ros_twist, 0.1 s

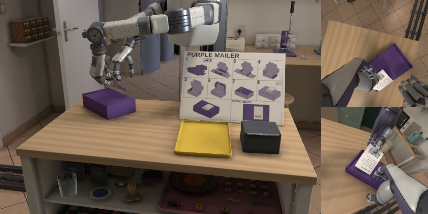R 478 140 136, -12 6 -99, 97 22 -11, 51, tips 15 14 124, 21 80 125, 4 80 125, -12 81 122, -27 83 109. L 585 220 158, -67 -26 -70, -70 -9 70, 0, tips 16 -42 123, 21 -52 125, 4 -50 123, -13 -47 122, -27 -58 109. Base. Camera 1007 1580 541, -42 -84 -34, -89 45 -1

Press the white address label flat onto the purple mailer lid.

right_twist: {linear: {x: 0.000, y: 0.000, z: 0.000}, angular: {x: 0.00, y: 0.00, z: 0.00}}
right_gripper: {position: 0.051}
right_thumb: {thumb_x: 0.000, thumb_y: 0.000, thumb_z: 0.000}
right_index: {index_x: 0.000, index_y: 0.000, index_z: 0.000}
right_middle: {middle_x: 0.000, middle_y: 0.000, middle_z: 0.000}
right_ring: {ring_x: 0.000, ring_y: 0.000, ring_z: 0.000}
right_little: {little_x: 0.000, little_y: 0.000, little_z: 0.000}
left_twist: {linear: {x: 0.014, y: -0.024, z: -0.004}, angular: {x: -0.01, y: -0.01, z: -0.04}}
left_gripper: {position: 0.000}
left_thumb: {thumb_x: 0.000, thumb_y: 0.000, thumb_z: 0.000}
left_index: {index_x: 0.000, index_y: 0.000, index_z: 0.000}
left_middle: {middle_x: 0.000, middle_y: 0.000, middle_z: 0.000}
left_ring: {ring_x: 0.000, ring_y: 0.000, ring_z: 0.000}
left_little: {little_x: 0.000, little_y: 0.000, little_z: 0.000}
cmd_vel: {linear: {x: 0.000, y: 0.000}, angular: {z: 0.00}}
